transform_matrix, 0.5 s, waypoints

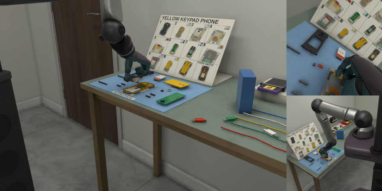R 459 -119 28, 3 6 -100, 94 -35 1, 23, tips 17 20 106, 17 72 108, 6 44 70, -10 40 63, -22 39 57. Base. Camera -418 -607 366, 82 43 -37, 46 -89 -2
matrix: 0.348 0.937 0.030 0.459 0.935 -0.350 0.057 -0.119 0.064 0.008 -0.998 0.028; gripper: 0.023; thumb: 0.017 0.020 0.106; index: 0.017 0.072 0.108; middle: 0.006 0.044 0.070; ring: -0.010 0.040 0.063; little: -0.022 0.039 0.057
base: 0.000 0.000 0.000

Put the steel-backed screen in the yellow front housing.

matrix: 0.299 0.954 0.026 0.462 0.952 -0.300 0.059 -0.141 0.064 0.007 -0.998 0.006; gripper: 0.022; index: 0.017 0.070 0.107; little: -0.021 0.039 0.057
